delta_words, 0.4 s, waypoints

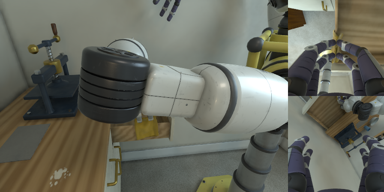R 87 -10 1030, -56 82 -9, -41 -36 -84, 202, tips 29 -117 235, 29 116 235, -29 116 235, -29 -116 235. L -3 521 755, 11 99 1, -11 1 99, 1, tips 29 14 235, 29 -12 236, -29 -14 233, -29 13 233. Camera 1350, -1 46 89, 100 1 0

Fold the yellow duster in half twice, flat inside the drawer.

R right 0t500500500i500500500m500500500r500500500 L right 2 down 9 tipnear 1 tipleft 7 close 1t500491497i500514494m500504499r500495498
